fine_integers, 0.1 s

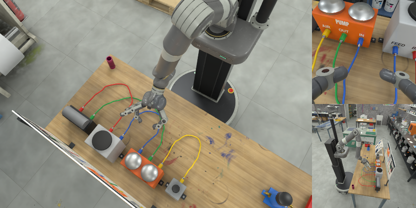R 577 -73 132, 72 7 -69, 15 -99 5, 56, tips 0 -41 164, 30 125 157, 0 38 166, -30 125 156. Base. Camera 827 229 1297, -29 -26 -92, -54 84 -7
57652,-7338,13200,-28624,-2450,-12370,5555,0,-4067,16365,3034,12518,15658,0,3818,16590,-3034,12517,15647,0,0,0

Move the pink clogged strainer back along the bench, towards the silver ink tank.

55254,-12261,13104,-28314,-2912,-12577,5635,0,-4161,16398,3034,12515,15665,0,3867,16645,-3034,12512,15652,4,1,-3
